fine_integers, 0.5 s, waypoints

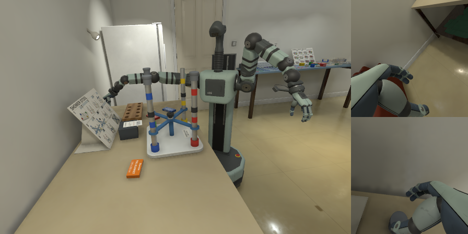R 484 -776 93, 41 3 -91, 9 -100 0, 57, tips 13 4 104, 20 74 105, 5 74 105, -8 34 55. L 398 488 166, -1 0 -100, -77 -64 1, 57, tips 13 -4 104, 20 -74 105, 5 -74 105, -8 -34 55. Base. Camera 1337 332 521, -80 -45 -40, -47 88 -5
48382,-77638,9251,-30507,-1379,-6636,5728,1270,422,10435,2038,7426,10538,487,7395,10510,-813,3394,5545,39847,48824,16633,28452,-13246,-204,5716,1290,-425,10421,2005,-7401,10520,544,-7402,10505,-820,-3361,5540,0,0,0

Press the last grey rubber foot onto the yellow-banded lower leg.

47827,-77844,6813,-30475,-1510,-6624,5735,1266,460,10394,2054,7401,10502,489,7377,10508,-815,3383,5484,39796,48770,16687,28454,-13245,-209,5752,1299,-506,10375,2060,-7425,10551,546,-7427,10515,-820,-3361,5519,0,-4,3
